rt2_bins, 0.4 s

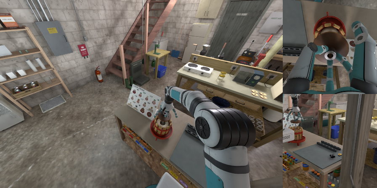R 520 416 294, 0 0 -100, 75 66 0, 28, tips 0 -22 146, 89 -29 145, 14 19 146, -12 18 146, -90 -30 145. Base. Camera 7 245 954, 57 49 -66, 65 -76 0

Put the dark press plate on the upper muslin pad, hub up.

0 129 127 121 128 128 128 234 128 128 128 128 128 128 128 128 128 128 128 128 128 128 128 128 128 128
